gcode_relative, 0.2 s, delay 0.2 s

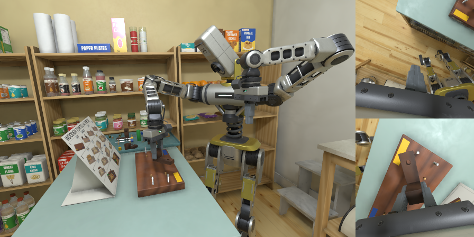R 506 -145 129, 0 0 -100, 100 6 0, 30. L 380 200 288, 0 0 -100, -48 -88 0, 0. Base. Camera 1051 383 439, -78 -59 -20, -59 80 -4

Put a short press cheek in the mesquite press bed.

T1 G91 G1 X10.6 Y-3.3 Z0.2 A0.2 B-0.2 C-13.7 S19.5
